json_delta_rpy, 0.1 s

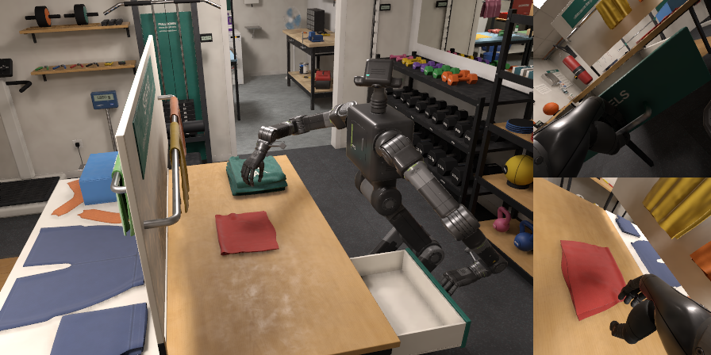R 482 -173 953, 6 4 -100, 77 64 7, 41, tips 15 19 124, 21 75 125, 4 74 125, -13 75 122, -27 77 109. L -112 441 693, 43 0 -90, -90 1 -43, 5, tips 15 -39 124, 21 -59 125, 4 -59 125, -13 -61 122, -27 -57 109. Base. Camera 763 1554 1837, -17 -88 -44, -98 21 -3

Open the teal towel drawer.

{"left": {"grip": 0.07, "thumb": {"thumb_x": -0.2, "thumb_y": 1.7, "thumb_z": -0.5}, "index": {"index_x": 0.1, "index_y": -1.3, "index_z": -0.4}, "middle": {"middle_x": 0.0, "middle_y": -1.2, "middle_z": -0.4}, "ring": {"ring_x": -0.1, "ring_y": -1.1, "ring_z": 0.1}}}
